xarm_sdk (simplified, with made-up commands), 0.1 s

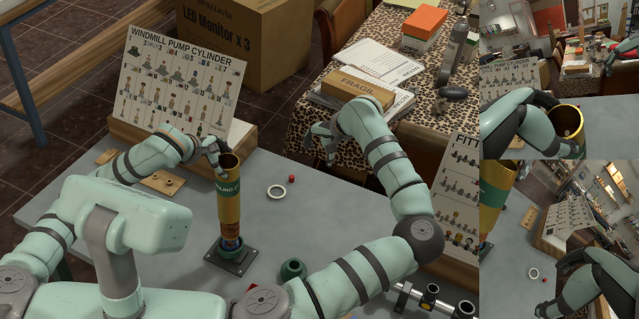R 548 -329 321, 0 0 -100, 77 64 0, 60, tips 13 3 104, 20 76 105, 5 75 105. L 468 -116 346, 1 -53 -85, -100 -3 0, 50, tips 12 -8 104, 20 -70 105, 5 -70 105. Base. Camera -414 -245 1214, 72 8 -69, 10 -100 -1
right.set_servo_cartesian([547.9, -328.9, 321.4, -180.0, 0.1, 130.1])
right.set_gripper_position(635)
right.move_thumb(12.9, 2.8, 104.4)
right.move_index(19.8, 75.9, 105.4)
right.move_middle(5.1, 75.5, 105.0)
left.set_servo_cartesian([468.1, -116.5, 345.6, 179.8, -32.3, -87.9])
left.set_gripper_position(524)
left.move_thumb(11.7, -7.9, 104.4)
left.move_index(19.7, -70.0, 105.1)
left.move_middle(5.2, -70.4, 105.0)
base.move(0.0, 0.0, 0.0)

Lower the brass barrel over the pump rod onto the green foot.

right.set_servo_cartesian([547.2, -328.7, 321.9, -180.0, 0.1, 130.0])
right.move_thumb(12.8, 3.0, 104.4)
right.move_index(19.8, 76.3, 105.4)
right.move_middle(5.1, 75.4, 105.0)
left.set_servo_cartesian([467.6, -115.0, 350.1, 179.8, -32.4, -87.9])
left.set_gripper_position(367)
left.move_thumb(15.0, -36.8, 98.5)
left.move_index(18.4, -55.8, 103.3)
left.move_middle(4.6, -55.9, 101.9)
base.move(0.0, 0.1, 0.0)
